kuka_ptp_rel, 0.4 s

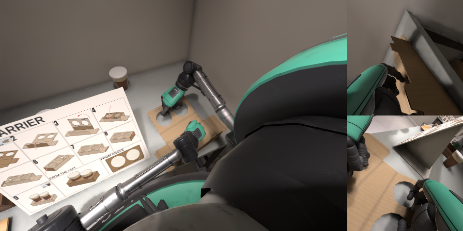R joints 10 20 9 87 56 -101 -94, 396 -284 25, 1 0 -100, 0 100 0, 27, tips 16 18 107, 16 76 108, 6 43 74, -10 40 66, -21 39 60. L joints 33 -7 -91 82 0 -52 0, 260 -277 14, 50 -1 -87, 2 100 0, 46, tips 13 -5 123, 15 -89 124, 6 -43 75, -10 -40 66, -21 -39 59. Torso joints 329. Base. Head -36 54. Camera 78 -42 594, 44 -35 -83, -59 -81 3

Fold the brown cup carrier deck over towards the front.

R: PTP_REL {A1 -0.11, A2 0.02, A3 -0.62, A4 -2.51, A5 -0.25, A6 1.73, A7 -2.23}
R: GRIP(23.2)
R: SET_thumb({thumb_x 0.1, thumb_y 1.3, thumb_z -0.5})
R: SET_index({index_x 0.2, index_y -3.8, index_z -1.2})
R: SET_middle({middle_x 0.0, middle_y 0.8, middle_z 0.7})
R: SET_ring({ring_x 0.3, ring_y -0.5, ring_z 0.5})
R: SET_little({little_x -0.6, little_y 0.0, little_z 0.0})
L: PTP_REL {A1 -0.09, A2 -0.20, A3 -0.05, A4 -0.61, A5 -0.08, A6 0.38, A7 0.03}
L: GRIP(45.2)
